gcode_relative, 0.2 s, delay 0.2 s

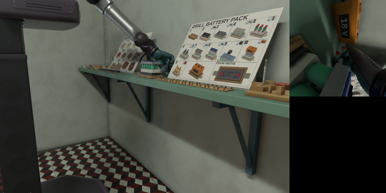R 585 -61 818, -10 -69 -72, 99 0 -14, 4, tips 15 33 124, 16 61 125, 7 44 66, -9 40 59, -21 40 54. Base. Camera -66 -871 907, 52 83 -19, 85 -53 0

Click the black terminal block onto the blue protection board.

G91 G1 X-7.6 Y8.6 Z34.0 A0.0 B0.0 C0.0 S0.0
